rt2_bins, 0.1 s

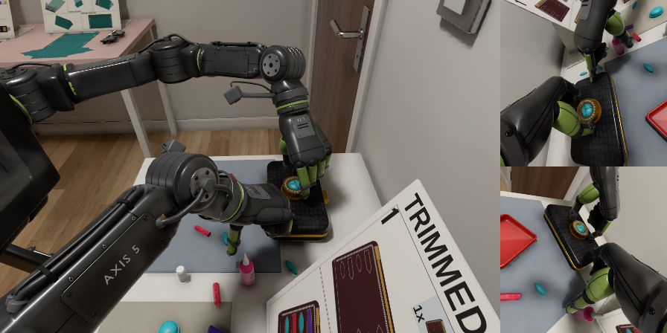R 560 20 48, 3 1 -100, 78 63 3, 73, tips 15 -12 123, 15 108 123, 6 43 75, -10 40 66, -21 39 60. L 616 132 59, 1 0 -100, -45 89 -1, 30, tips 15 -15 124, 15 -77 126, 7 -43 74, -10 -40 66, -21 -39 59. Base. Camera 604 -295 475, -13 74 -66, 99 13 -5

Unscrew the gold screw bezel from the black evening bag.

0 128 128 128 128 128 128 67 128 128 128 128 128 128 128 128 128 128 128 128 128 128 128 128 129 128 128 128 160 218 128 124 127 128 132 128 128 128 126 128 128 126 128 128 127 128 128 128
